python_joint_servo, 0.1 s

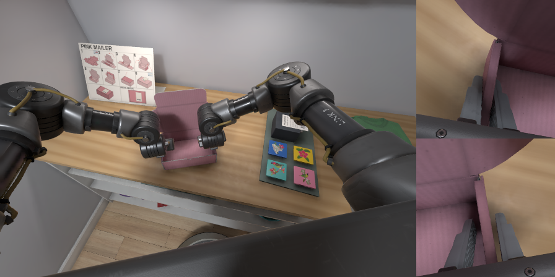R joints 83 8 -116 96 -69 -43 -4, 568 -106 33, 56 -10 -82, 2 -99 14, 26. L joints 86 12 -119 101 -61 -46 -3, 567 113 41, 59 2 -81, -1 -100 -3, 10. Torso joints 760. Head -10 53. Camera 117 -12 648, 60 -10 -80, -17 -98 0
right.servo_j([1.450, 0.141, -2.027, 1.672, -1.211, -0.759, -0.069])
right.gripper.move(0.026)
left.servo_j([1.493, 0.210, -2.082, 1.766, -1.057, -0.794, -0.059])
left.gripper.move(0.010)
torso.move(0.760)
head.move(-0.174, 0.924)

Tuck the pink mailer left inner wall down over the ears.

right.servo_j([1.433, 0.136, -2.042, 1.652, -1.194, -0.789, -0.068])
left.servo_j([1.455, 0.134, -2.111, 1.658, -1.124, -0.769, -0.053])
left.gripper.move(0.009)
torso.move(0.758)
